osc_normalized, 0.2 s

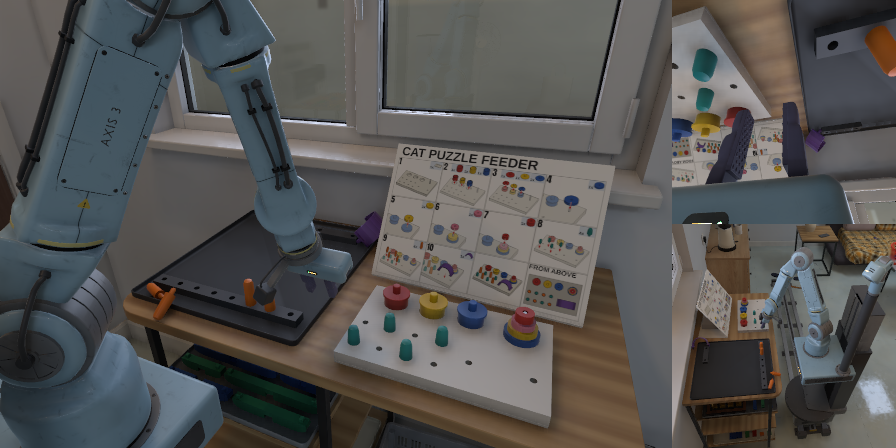R 387 -161 111, 34 -1 -94, 1 100 0, 30. Base. Camera -156 -474 532, 81 39 -44, 42 -91 -3

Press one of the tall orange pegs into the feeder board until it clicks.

[0.014, 0.118, 0.013, 0.001, 0.088, 0.006, 0.16, 0.000, 0.000, 0.000]
